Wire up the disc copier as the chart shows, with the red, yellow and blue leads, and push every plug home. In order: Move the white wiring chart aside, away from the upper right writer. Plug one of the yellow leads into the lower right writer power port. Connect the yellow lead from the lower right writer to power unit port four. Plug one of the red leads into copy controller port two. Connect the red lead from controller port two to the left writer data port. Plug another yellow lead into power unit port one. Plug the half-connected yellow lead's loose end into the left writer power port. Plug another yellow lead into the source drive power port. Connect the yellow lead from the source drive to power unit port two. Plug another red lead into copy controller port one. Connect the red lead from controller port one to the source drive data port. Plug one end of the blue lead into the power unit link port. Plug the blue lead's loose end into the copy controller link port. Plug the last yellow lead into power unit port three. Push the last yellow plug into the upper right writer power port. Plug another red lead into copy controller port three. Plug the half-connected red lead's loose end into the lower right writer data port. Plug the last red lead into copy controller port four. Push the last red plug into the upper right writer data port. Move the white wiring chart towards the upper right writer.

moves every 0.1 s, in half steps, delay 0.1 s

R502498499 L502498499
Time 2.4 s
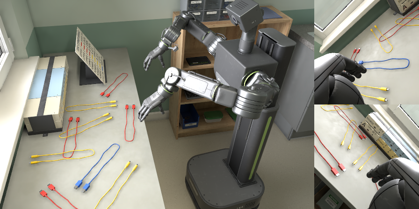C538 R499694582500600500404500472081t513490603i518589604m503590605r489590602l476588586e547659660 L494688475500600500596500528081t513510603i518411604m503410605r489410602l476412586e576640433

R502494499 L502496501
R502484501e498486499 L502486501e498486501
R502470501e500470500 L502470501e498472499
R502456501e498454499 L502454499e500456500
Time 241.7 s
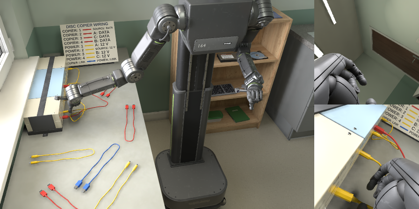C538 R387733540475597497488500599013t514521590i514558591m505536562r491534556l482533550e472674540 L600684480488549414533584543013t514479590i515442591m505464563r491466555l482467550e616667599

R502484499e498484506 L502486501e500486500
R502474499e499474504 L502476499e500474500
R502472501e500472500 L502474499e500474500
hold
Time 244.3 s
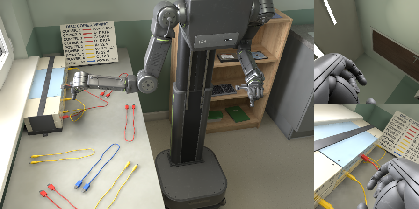C538 R394708536470595506468484593013t514521590i514558591m505536562r491534556l482533550e490677523 L600680480488549414533584543013t514479590i515442591m505464563r491466555l482467550e616663599

R494458370552412516500e522508558
R514462344546404523500e519504574
R544468325534394526500e513498597
R588486315519386522500e505488618
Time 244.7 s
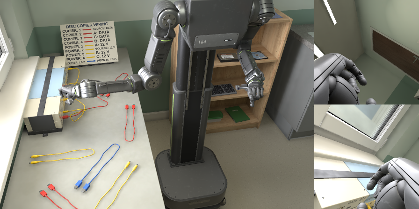C538 R391700514455588516431455556013t514521590i514558591m505536562r491534556l482533550e493678533 L600680480488549414533584543013t514479590i515442591m505464563r491466555l482467550e616663599

R647518318504380507500e500474635
R715550337490378485500e491456645
R784564358479368463500e481440646
R827544372478352465500
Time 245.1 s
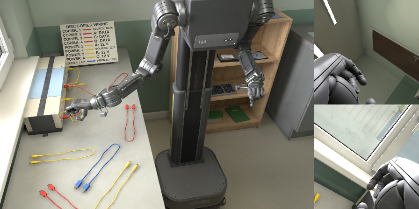C538 R413701480448584485416446495013t514521590i514558591m505536563r491534556l482533550e493675555 L600680480488549414533584543013t514479590i515442591m505464563r491466555l482467550e616663599

R835504390482342491500e483452585
R821466418480344521500e488468551
R801444454470354540500e491478533
R783434490460368541500e494482523
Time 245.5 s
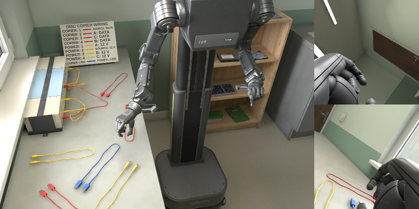C538 R473704458488584446449448431013t514521590i514558591m505536563r491534556l482533550e492667571 L600680480488549414533584543013t514479590i515442591m505464563r491466555l482467550e616663599

R757428525453382537500e497484520
R727428550450396530500e498488516
R688430562451414522500e499490512
R652440565456430515500
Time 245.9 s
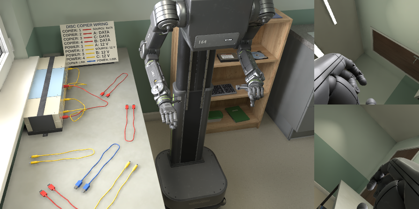C538 R522691459517567428520426436013t514521590i514558591m505536563r491534556l482533550e492664575 L600680480488549414533584543013t514479590i515442591m505464563r491466555l482467550e616663599

R615450558464446511500
R577464544472462505500
R545478527483476502500
hold
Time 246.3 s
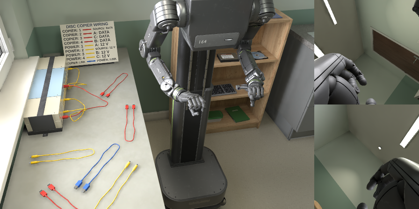C538 R546681470538552423545417466013t514521590i514558591m505536563r491534556l482533550e492662577 L600680480488549414533584543013t514479590i515442591m505464563r491466555l482467550e616663599

R505496504
hold
hold
hold
